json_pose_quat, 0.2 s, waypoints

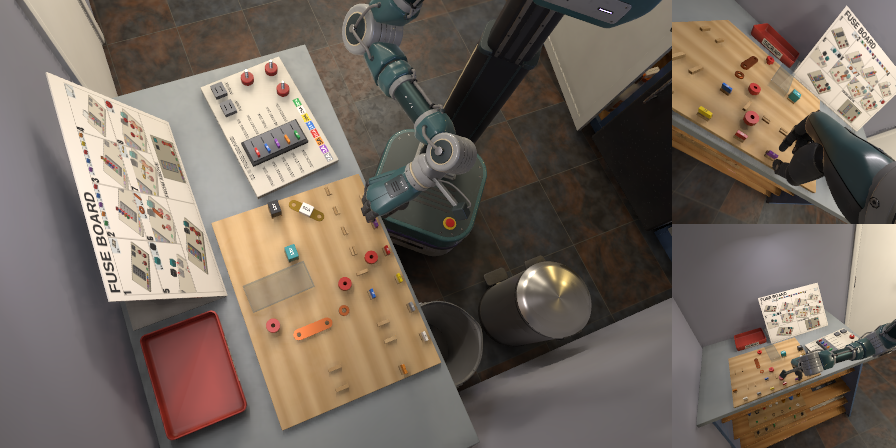R 456 -171 49, 4 -5 -100, 66 -75 6, 6, tips 15 32 124, 15 62 125, 7 43 74, -10 40 66, -21 39 59. Base. Camera 839 -220 1045, -32 -3 -95, -33 94 8
{"arm": {"position": [0.456, -0.171, 0.049], "rotation": [0.030, 0.934, 0.355, 0.011], "gripper": 0.006, "thumb": [0.015, 0.032, 0.124], "index": [0.015, 0.062, 0.125], "middle": [0.007, 0.043, 0.074], "ring": [-0.010, 0.040, 0.066], "little": [-0.021, 0.039, 0.059]}, "base": [0.000, 0.000, 0.000]}

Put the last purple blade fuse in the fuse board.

{"arm": {"position": [0.458, -0.171, 0.044], "index": [0.015, 0.063, 0.126], "middle": [0.006, 0.043, 0.074], "ring": [-0.010, 0.041, 0.066], "little": [-0.021, 0.040, 0.059]}}
